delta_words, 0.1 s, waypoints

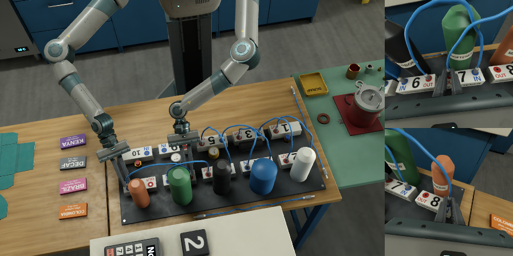R -338 1440 668, 32 65 -69, -91 0 -42, 12. L -83 1441 712, 13 65 -75, -99 0 -17, 12. Base. Camera 2326, -4 84 54, 100 5 0

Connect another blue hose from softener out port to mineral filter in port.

R left 1 down 6 tipaway 0 close 12 L down 5 tipaway 0 close 12 B500500500
